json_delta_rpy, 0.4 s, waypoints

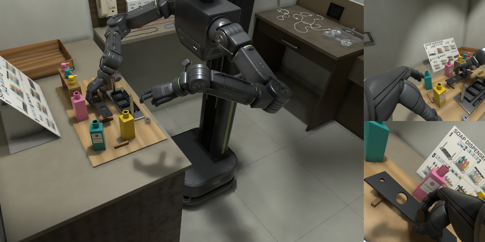R 568 -43 855, 0 5 -100, 100 -1 0, 37, tips 13 13 104, 20 62 105, 6 62 105, -8 34 50, -18 33 45. L 442 286 1053, -1 -57 -82, -98 16 -10, 81, tips 13 11 103, 20 -89 104, 5 -89 105, -9 -34 56, -18 -32 50. Base. Camera 822 1047 1698, -41 -63 -66, -86 51 4

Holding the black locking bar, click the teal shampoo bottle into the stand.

{"right": {"position": {"x": -5.4, "y": -13.7, "z": 10.1}, "rotation": {"roll": 0.7, "pitch": 0.0, "yaw": -0.4}, "grip": 0.27, "thumb": {"thumb_x": 1.9, "thumb_y": 24.0, "thumb_z": -5.1}, "index": {"index_x": -1.3, "index_y": -12.2, "index_z": -2.8}, "middle": {"middle_x": -0.5, "middle_y": -11.4, "middle_z": -3.3}, "ring": {"ring_x": 0.1, "ring_y": 1.0, "ring_z": -2.7}, "little": {"little_x": 0.0, "little_y": 1.0, "little_z": -1.6}}, "left": {"position": {"x": 12.8, "y": -6.3, "z": -1.1}, "rotation": {"roll": 1.3, "pitch": -0.2, "yaw": -2.5}, "grip": 0.86, "thumb": {"thumb_x": 0.0, "thumb_y": -11.0, "thumb_z": 1.0}, "index": {"index_x": 0.0, "index_y": 14.0, "index_z": 1.0}, "middle": {"middle_x": 0.0, "middle_y": 11.0, "middle_z": 0.0}, "ring": {"ring_x": 0.0, "ring_y": -0.1, "ring_z": -0.4}, "little": {"little_x": 0.2, "little_y": 0.1, "little_z": 0.8}}, "base": {"forward": -0.1, "left": 0.0, "turn_left": 0.0}}
